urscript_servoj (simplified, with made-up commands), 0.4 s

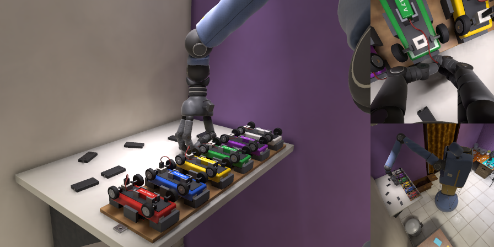R joints 15 123 -64 101 -40 38 64, 278 -862 826, -1 28 -96, 91 40 10, 0, tips 0 2 159, 15 9 178, -15 26 178. Torso joints 587. Base. Camera 356 109 1231, -4 -95 -31, -100 3 3
servoj([0.2578, 2.1397, -1.1205, 1.7692, -0.7058, 0.6703, 1.1200])
rq_move(255)
set_thumb([0.000, 0.002, 0.159])
set_index([0.015, 0.009, 0.178])
set_middle([-0.015, 0.026, 0.178])
set_torso([0.587])
set_base([0.000, 0.000, 0.0000])

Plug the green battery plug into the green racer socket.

servoj([0.2347, 2.1406, -1.1007, 1.7699, -0.7119, 0.6746, 1.0832])
set_thumb([0.000, 0.005, 0.157])
set_index([0.015, -0.001, 0.174])
set_middle([-0.015, 0.027, 0.177])
set_base([0.000, 0.000, -0.0001])
